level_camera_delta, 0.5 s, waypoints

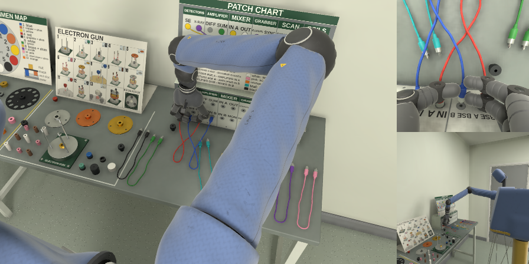R -34 930 880, 3 99 11, -96 0 27, 5, tips 0 -15 158, 15 10 159, -15 14 160. Base. Camera 1843, 0 75 66, 100 0 0

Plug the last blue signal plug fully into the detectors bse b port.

R504499515499499500495t500504498i500498499m500496498 B500500500
